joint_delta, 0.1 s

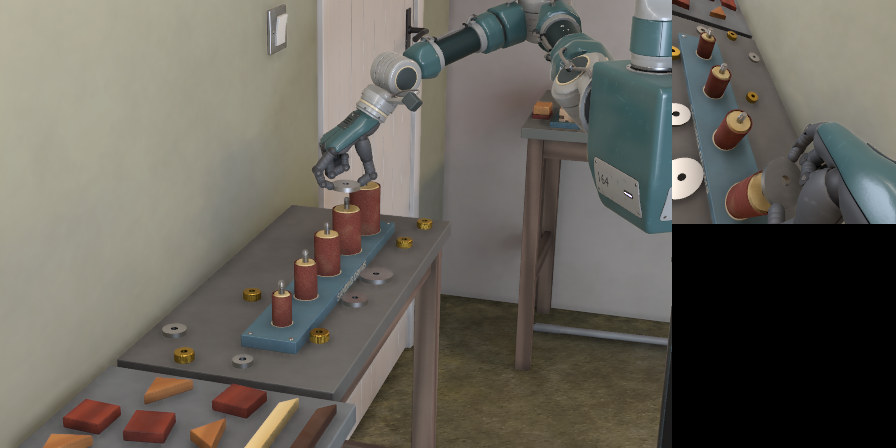R joints 47 110 -60 120 92 -36 6, 399 -414 137, 0 0 -100, 99 16 0, 31, tips 15 15 109, 16 77 108, 6 45 63, -10 42 56, -22 41 51. Torso joints 666. Base. Camera 895 1415 752, -24 -91 -34, -97 25 0

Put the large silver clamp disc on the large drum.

R497505483501503519486484t500506499i500495499m500500500r500500500l500500500 B500500500
